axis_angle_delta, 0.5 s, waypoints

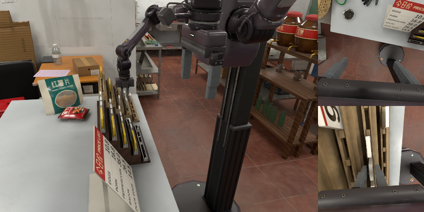R 389 -443 109, 1 0 -100, -99 11 -1, 19. L 405 452 547, 0 0 -100, 0 -100 0, 110. Base. Camera 664 895 743, -31 -83 -46, -94 34 3

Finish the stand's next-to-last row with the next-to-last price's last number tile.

right position: -0.1 0.0 0.5; gripper: 0.0
left position: 0.0 0.0 0.0; rotation: -0.06 -1.00 0.02 0.1
base: 0.0 0.0 0.0
